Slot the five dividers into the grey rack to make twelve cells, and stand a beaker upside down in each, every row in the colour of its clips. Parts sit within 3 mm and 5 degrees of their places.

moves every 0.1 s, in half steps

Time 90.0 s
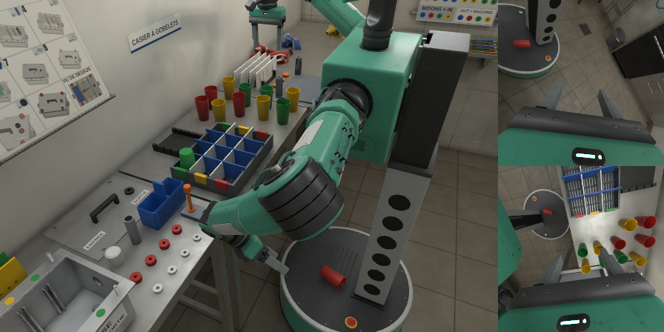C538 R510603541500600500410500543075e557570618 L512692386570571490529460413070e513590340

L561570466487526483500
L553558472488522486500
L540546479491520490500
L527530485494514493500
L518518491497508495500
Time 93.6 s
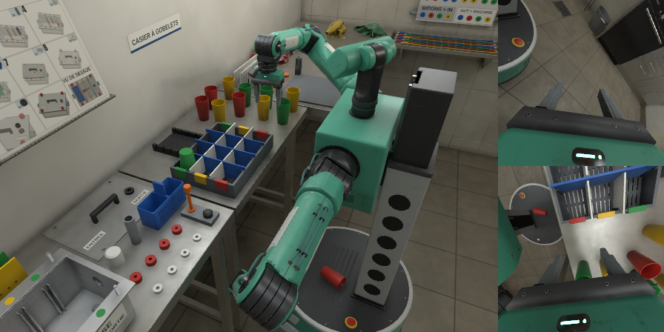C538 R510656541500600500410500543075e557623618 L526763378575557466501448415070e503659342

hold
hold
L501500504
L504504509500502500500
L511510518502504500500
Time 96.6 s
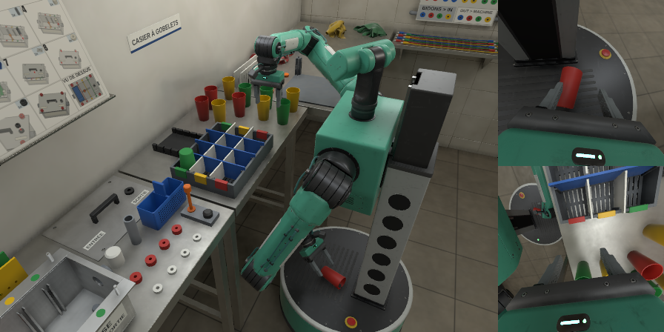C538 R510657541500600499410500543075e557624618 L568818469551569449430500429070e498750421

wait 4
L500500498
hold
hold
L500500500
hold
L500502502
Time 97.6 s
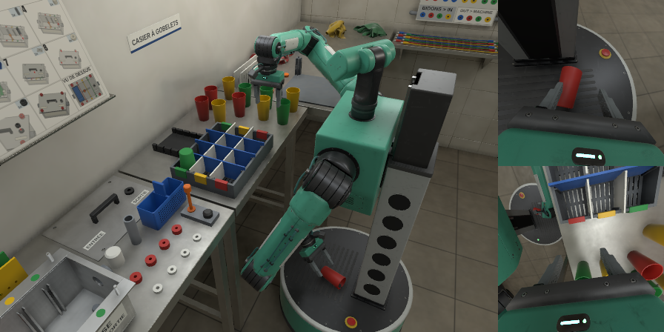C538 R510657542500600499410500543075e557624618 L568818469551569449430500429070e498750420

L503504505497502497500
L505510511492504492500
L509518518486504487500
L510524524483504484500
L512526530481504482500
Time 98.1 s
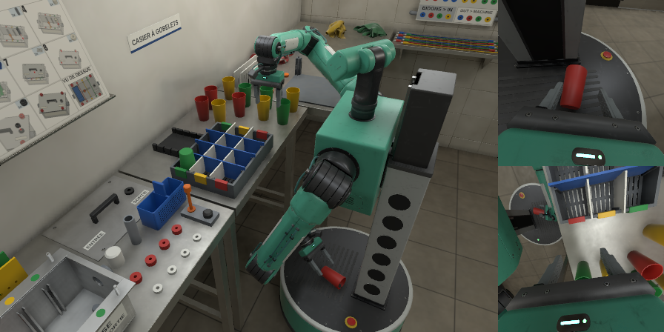C538 R510657542500600499410500543075e557624618 L570822473556559442428500431070e502752429

L511530526483504484500
L508536514489502490500
L505538503
L504536499500500500500
L503532497
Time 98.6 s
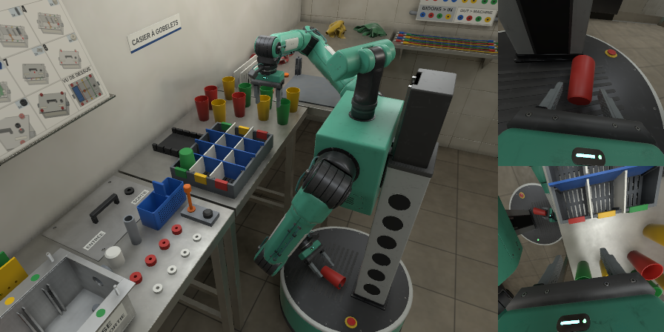C538 R510657542500600499410500543075e557624618 L572831476559549436427499432070e509756439

L501526498
L501518498
hold
hold
L500500500500500500471
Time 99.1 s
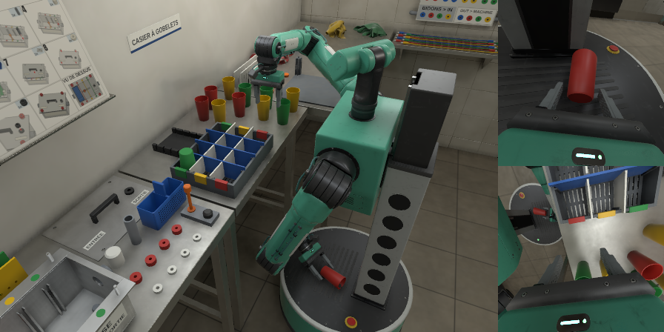C538 R510657542500600499410500543075e557624618 L572835476559549436427500432070e511756440

hold
hold
hold
L502498500
L502488500
L500476498500500500490
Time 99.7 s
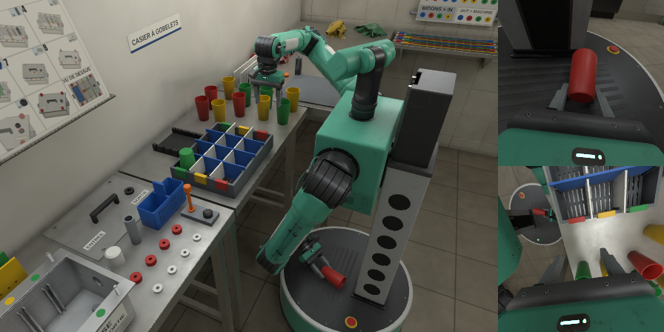C538 R510657542500600499410500543075e557624618 L572835476559549436427499432049e511756440

L497462497502500501500e484496479
L494450491e477492469
L484442477508502506500e461484452
L473442466513502511500
L471448460514500513500
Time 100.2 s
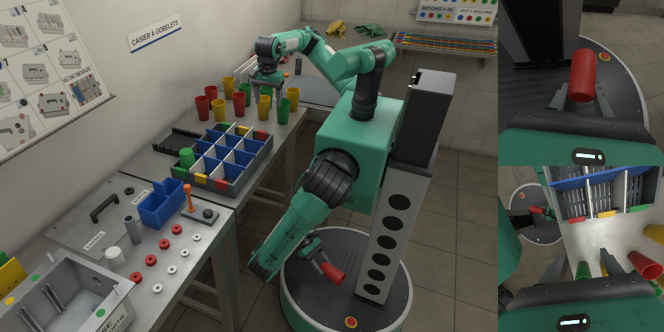C538 R510657542500600499410500543075e557624618 L569823473556555438426500433049e502753429

L475458465511500512500
L481470476508500508500
L490482484505500505500
L496490493
hold
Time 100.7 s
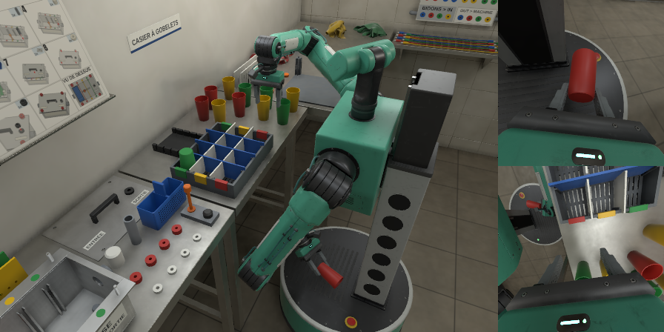C538 R510657541500600499410500543075e557624618 L564815466552564443426500433049e495748420

L500500500
hold
hold
hold
L498494490500498502500
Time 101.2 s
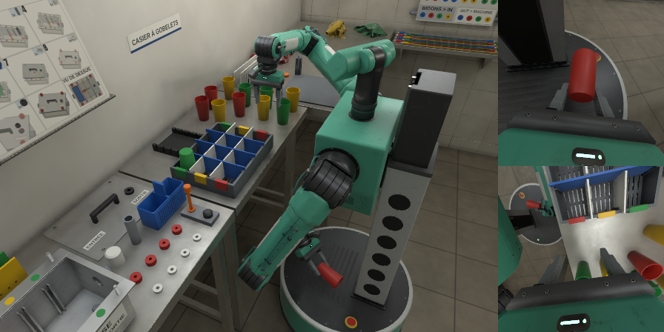C538 R510657542500600499410500543075e557624618 L564815466552564443426500432049e495748420

L491490480499496504500
L482484463498492507500
L476476446496488509500
L467468428497484511500
L462464417495480514500
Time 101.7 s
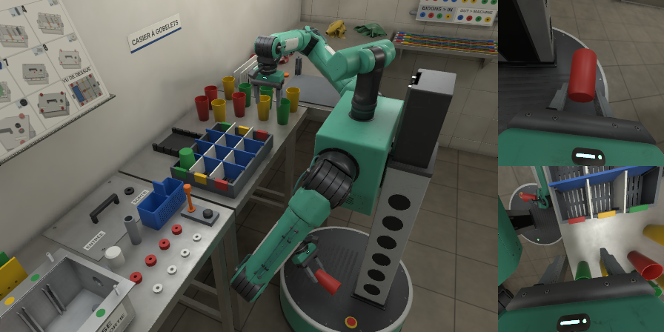C538 R510657541500600499410500543075e557624618 L557809452552568448434492425049e491742406

L461460411496478516500
L460460409494478516500
L458460410494480516500
L459460412494480516500
L459460412496478516500
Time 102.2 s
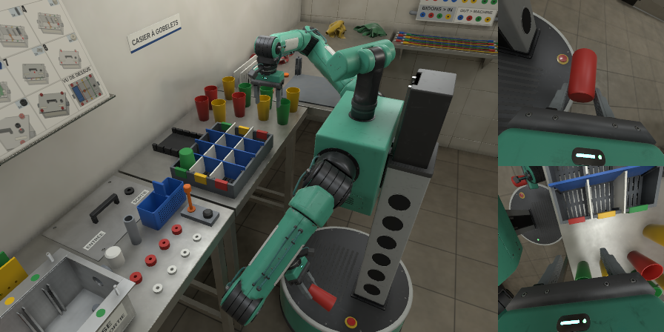C538 R510657541500600500410500543075e557624618 L546798428551573455453480414049e487721378

L458460410496478516500
L458460410494480516500
L459460412494480516500
L459460412496480516500
L459462413496480516500
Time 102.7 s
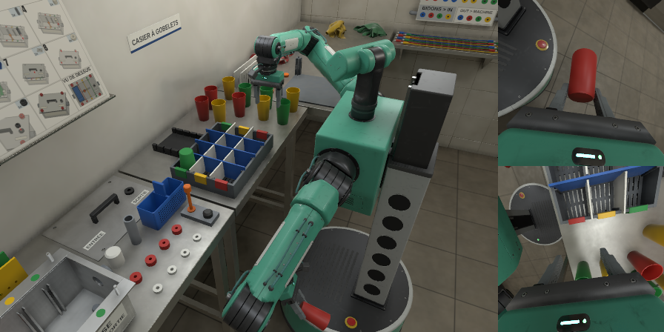C538 R510657541500600500410500543075e557624618 L534788404548579462474472408049e492692354

L466466424495482514500
L471472437495484512500
L481480457498490507500
L489486474499494504500
L495494489
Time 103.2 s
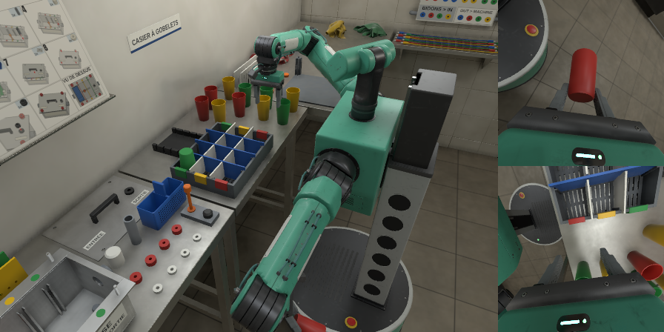C538 R510657541500600500410500543075e557624618 L528782391546582465487468406049e498672345

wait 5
L502498501
hold
hold
hold
R504496501 L502494500
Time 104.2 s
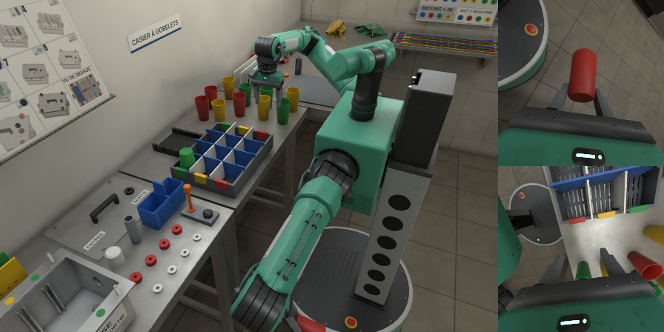C538 R510657541500600500410500543075e557624618 L528782391546582465486468406049e498671345

R504488501e500492500 L502488500e500490500
R502478501e498480500 L502478501e498482500
R502468500e498470500 L500468502e498470500
R502460500e498462500 L500458500e500462500
R502450501e500456500 L500450500e502454500
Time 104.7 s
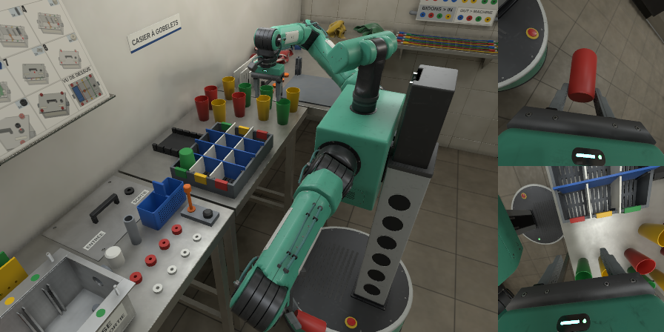C538 R510649541500600500410500543075e557618618 L528774391546582465486468406049e498665345

R502446501e500454498 L504446499e502450500
R504452501e500456500 L502450501e500454500
R504454501e500458500 L500454502e500456500
R502454501e500458500 L502454500e500458500
R502458500e500460500 L502458500e500460500
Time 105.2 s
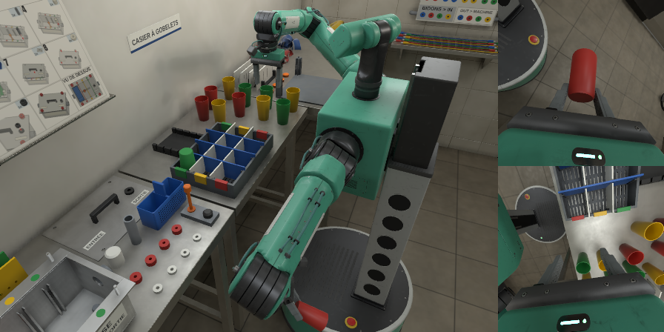C538 R510636541500600500410500543075e557605618 L528761391546582465486468406049e499652345

R502462500e498462500 L502462500e498464500
R502460501e498462500 L500460500e498462500
R502460501e498462500 L500458500e498460500
R504458501e500460500 L502456501e500460500
R504458501e500462500 L502458501e500462500
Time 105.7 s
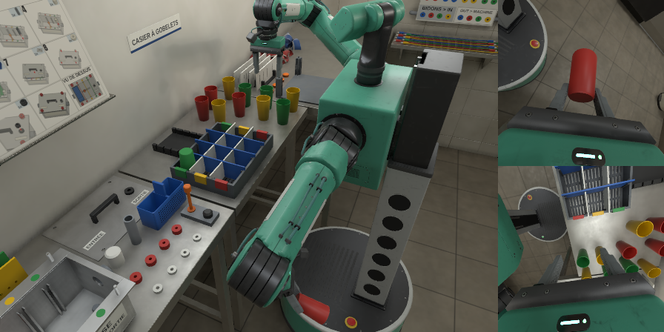C538 R510625541500600500410500543075e557594618 L528751391546582465486468406049e499641345

R502460501e500464500 L502462500e500464500
R502464501e498466500 L502464500e500466500
R502462501e498464500 L502460500e500464500
R504460501e498462500 L502458501e498462500
R504458501e500460500 L502458501e498460500
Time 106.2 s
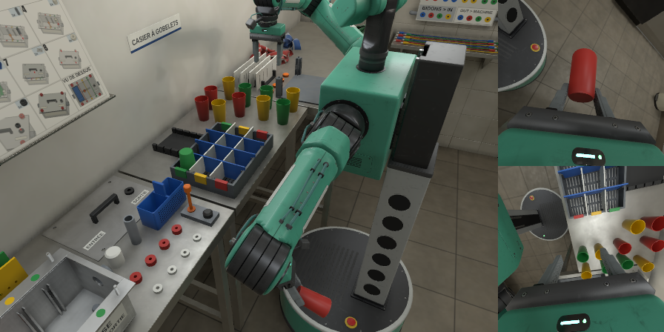C538 R510616541500600500410500543075e557584618 L529741391546582465486468406049e499631345

R504460499e498462500 L500460502e498462500
R502460500e498462500 L502460500e500462500
R502460501e498462500 L502460500e500462500
R502462501e500462502 L502462500e498464500
R504468501e499466502 L502468501e497468503
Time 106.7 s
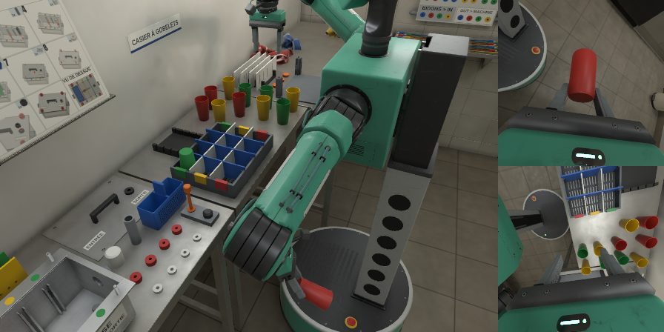C538 R510606541500600500410500543075e557574618 L528731391546582465486468406049e499621345

R504478501e499474502 L500476502e497478503
R502488501
hold
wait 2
R504498501
L502496501
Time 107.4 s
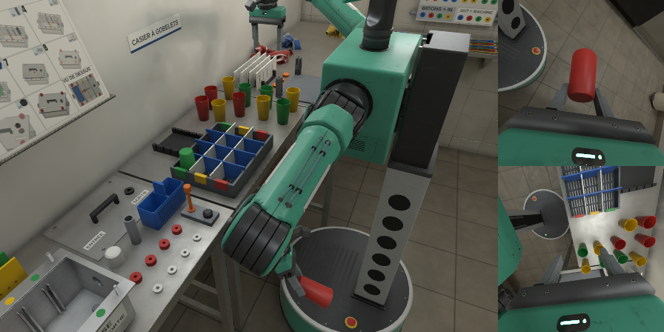C538 R510603541500600500410500543075e557570618 L528729391546582465486468406049e498618345

R497504505500502500500 L501490506500498498500
R490514509500504500500 L497480511499496496500
R475530517501510498500 L491462521497492495500
R461546525503514497500 L486442533496490491500
R446562532505518497500 L480424544495486487500
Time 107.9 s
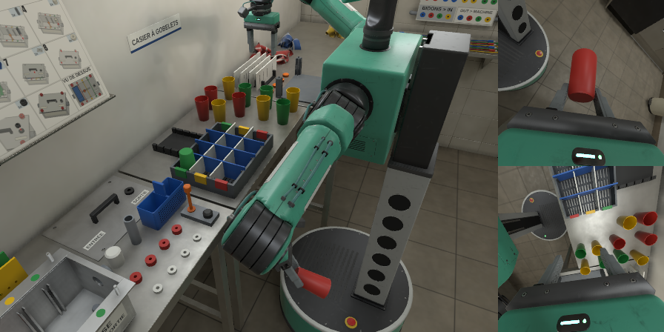C538 R505609544501600501413501549075e555574619 L526721396551579466490467406049e499616345

R438572539507522496500 L477412554494482485500
R434576542507524494500 L475406556494482485500
R434576542505524495500 L474402558496482483500
R436576539505522497500e470532489 L474402558496482483500
R436576539507522496500e467528484 L476404558494482483500
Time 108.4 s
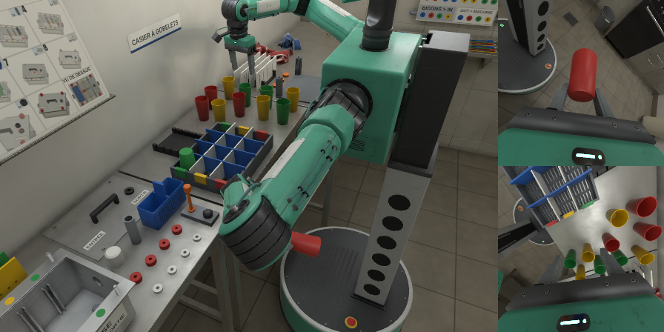C538 R486630555508600505425502566075e548583617 L519696410567569473500463407048e498614345

R434576540507524496500 L476404558494480483500
R432578540507524496500 L474404558494480483500
R432578540507522496500 L470406561494482485500
R434576540505522497500 L471410565495484487500
R441568536505522497500 L471416573494484491500
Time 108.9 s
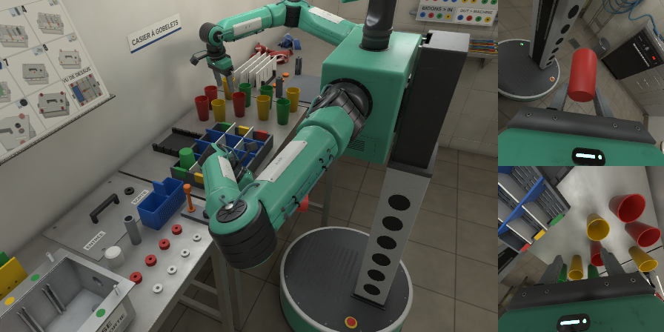C538 R468651566515599509441502581075e538593611 L511672426579559482510458410048e492618349

R448558532505518497500 L471424580493484496500e445532545
R462542522504512499500 L471434586494486500500e436532558
R477526514502508501500 L468440593495488503500
R491512506502504501500 L469450597494490510500
L470460601493492514500
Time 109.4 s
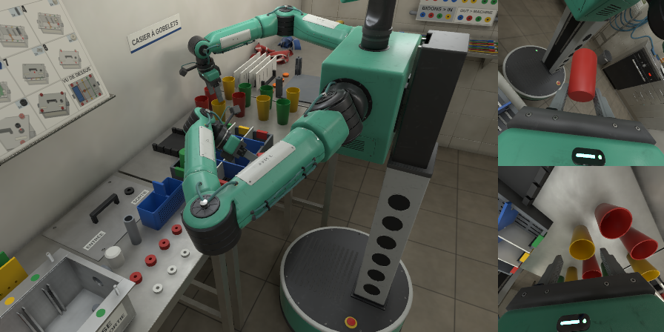C538 R458662571518598510451500587075e532599606 L502655449580559488521453414048e475626365

L471468603492494517500
R502496501 L469472603492494518500
L469472603495494520500e438502611
L469472603495496520500e443490610
L469474603493496520500e450484612
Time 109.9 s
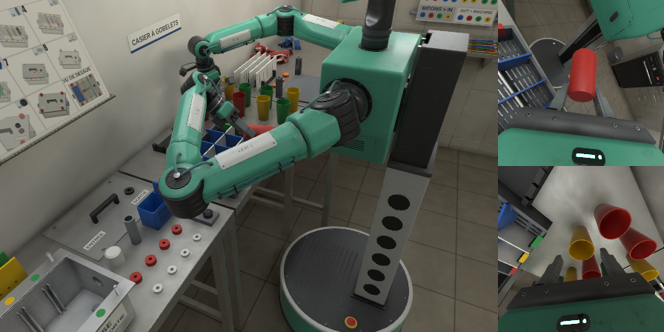C538 R458662571518598510451500587075e532599606 L493647477569571487533452419048e458629394

L469474603493494522500e456456610
L468478593492494527500e464426594
L466482577490494532500e474418583
L468490545489494536500e485420555
L472498513489494536500e495426522
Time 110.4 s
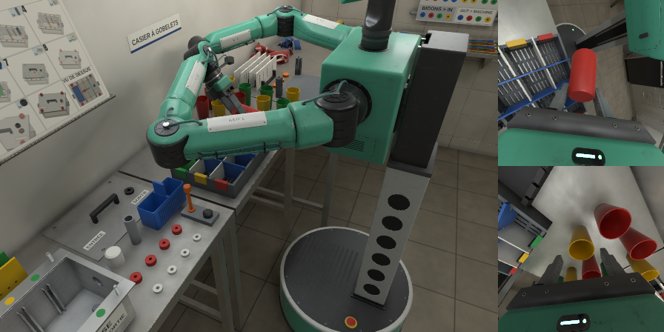C538 R458662571518598510451500587075e532599606 L485642498553583483547454425048e449612417

L479504483489492536500e502428493
L484512461489494536500e507442478
L485514450489494538500e509456471
L487514448487494536500e511450470
L488514445487494536500e512452476
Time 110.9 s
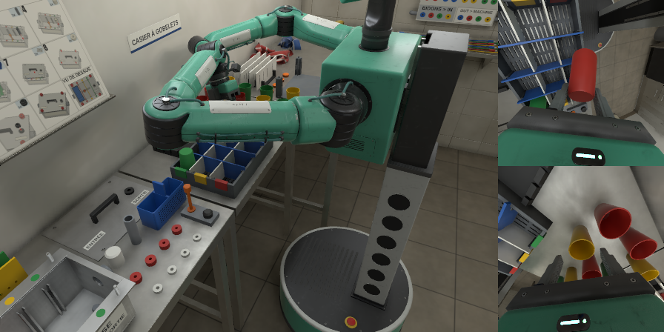C538 R458662571518598510451500587075e532599606 L479645489521595475567468433048e451596412

L488512445487494536500e512462481
L488512445487494536500e513460484
L488512445487494536500e514450484
L488512445487494536500e516448490
L490510447486494535500e515452494
